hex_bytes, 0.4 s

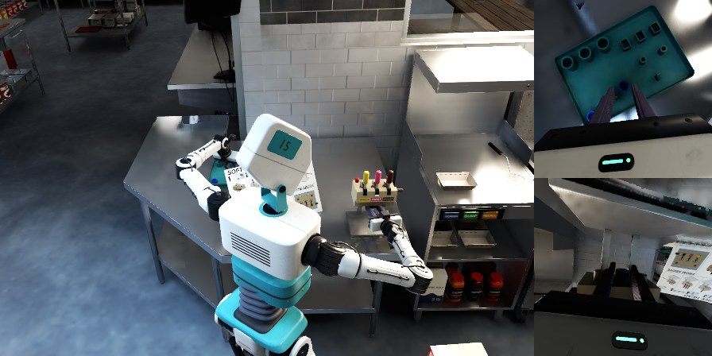R 422 1295 1642, -18 17 97, -98 0 -18, 35. L -220 1336 2024, 16 91 37, 92 0 -39, 40. Base. Camera 1397, -2 56 83, 100 4 0

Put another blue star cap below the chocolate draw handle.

7FE815807D738038EFB91800800800800800800AF6800800800
